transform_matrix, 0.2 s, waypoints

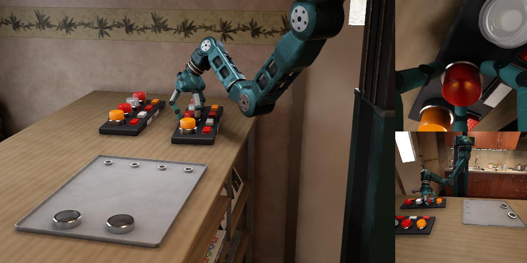R 388 -403 891, 0 1 -100, -99 15 0, 58, tips 0 -36 151, 32 19 152, -34 20 152. Base. Camera 390 1317 1405, -1 -95 -31, -100 2 -1
matrix: -0.151 -0.989 0.004 0.388 -0.989 0.151 0.009 -0.403 -0.010 -0.003 -1.000 0.891; gripper: 0.058; thumb: 0.000 -0.036 0.151; index: 0.032 0.019 0.152; middle: -0.034 0.020 0.152
base: 0.000 0.000 0.000

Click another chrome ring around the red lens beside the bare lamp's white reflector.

matrix: -0.151 -0.988 0.006 0.388 -0.988 0.151 0.008 -0.403 -0.009 -0.004 -1.000 0.908; gripper: 0.082; thumb: 0.000 -0.052 0.152; index: 0.046 0.026 0.152; middle: -0.046 0.026 0.152
